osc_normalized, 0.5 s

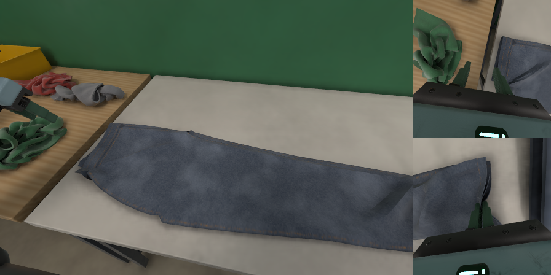R 467 -567 855, 13 13 -98, -1 -99 -14, 4. L 481 484 962, 41 0 -91, -1 -100 -1, 50. Base. Head 10 45. Camera 222 14 1223, 70 12 -71, 17 -98 0

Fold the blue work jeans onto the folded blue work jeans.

[0.008, 0.152, 0.257, -0.048, 0.004, 0.000, 0.92, 0.000, 0.000, 0.000, 0.000, 0.000, 0.000, 0.09, 0.000, 0.000, 0.000, 0.000, 0.000]
